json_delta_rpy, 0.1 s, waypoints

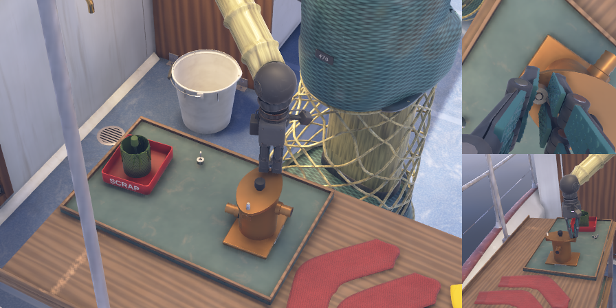R 660 183 1014, 0 1 -100, 82 57 0, 13. Camera 1634 905 2259, -53 -46 -71, -66 75 1

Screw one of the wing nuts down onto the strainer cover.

{"arm": {"position": {"x": -0.7, "y": 2.6, "z": -1.0}, "rotation": {"roll": -0.2, "pitch": 0.4, "yaw": -39.9}, "grip": 0.00}}
